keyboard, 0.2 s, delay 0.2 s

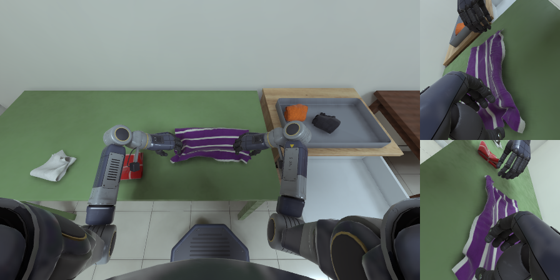R 151 619 346, -9 98 16, -98 -11 14, 41, tips 15 19 124, 21 75 126, 4 75 125, -13 76 122, -28 77 109. L -166 617 348, 8 98 18, -96 12 -25, 40, tips 15 -20 124, 21 -74 125, 4 -74 126, -13 -75 121, -27 -76 110. Base. Head 0 56. Camera 1491, 0 83 56, 100 0 0

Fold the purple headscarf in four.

R> f6 s1 q2 l2 L> d1 f6 s2 k1 e5 j2
